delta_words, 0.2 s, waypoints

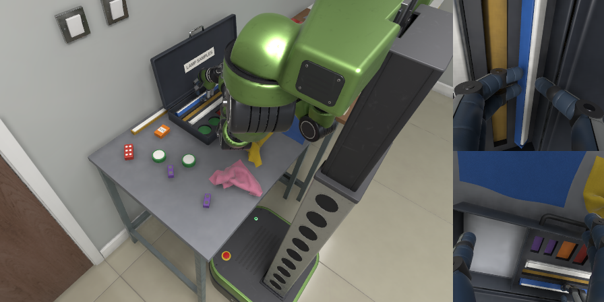R 227 810 1073, 0 100 -1, -31 0 -95, 126, tips 0 -75 146, 12 74 147, -12 74 147. L -70 903 1073, -26 94 20, -74 -33 59, 15, tips 0 17 145, 12 -15 146, -12 -16 146. Base. Camera 1761, 4 77 63, 100 -5 0

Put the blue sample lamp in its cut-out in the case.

R right 0 tipaway 0t500500500i500500500m500500500 L left 1 down 2 away 1 tipaway 1 tipleft 2 open 1t500499500i500500500m500499500 B500500500
